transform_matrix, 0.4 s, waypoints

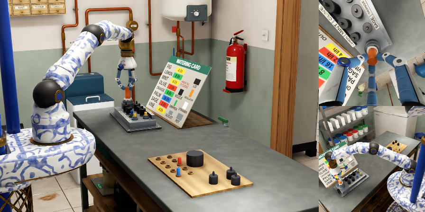R 512 403 147, 0 1 -100, -37 93 1, 21, tips 0 -18 146, 17 10 146, -16 9 147. Base. Camera -233 -1672 620, 39 89 -25, 91 -41 -2
matrix: -0.929 -0.369 -0.002 0.512 -0.369 0.929 0.007 0.403 0.000 0.007 -1.000 0.147; gripper: 0.021; thumb: 0.000 -0.018 0.146; index: 0.017 0.010 0.146; middle: -0.016 0.009 0.147
base: 0.000 0.000 0.000

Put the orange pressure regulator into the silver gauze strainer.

matrix: -0.929 -0.369 -0.002 0.512 -0.369 0.929 0.007 0.403 -0.001 0.007 -1.000 0.115; gripper: 0.006; thumb: 0.000 -0.013 0.144; index: 0.010 0.006 0.143; middle: -0.008 0.005 0.143
